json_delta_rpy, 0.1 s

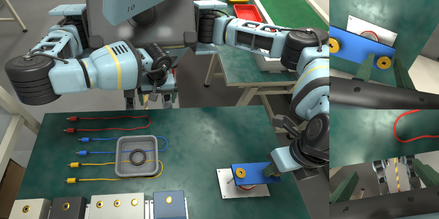R 305 33 47, 0 1 -100, 0 -100 -1, 110. L 627 322 130, 1 -1 -100, -8 100 -1, 40. Base. Camera 739 -3 644, -55 8 -83, 11 99 2

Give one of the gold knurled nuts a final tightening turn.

{"left": {"grip": 0.00}}
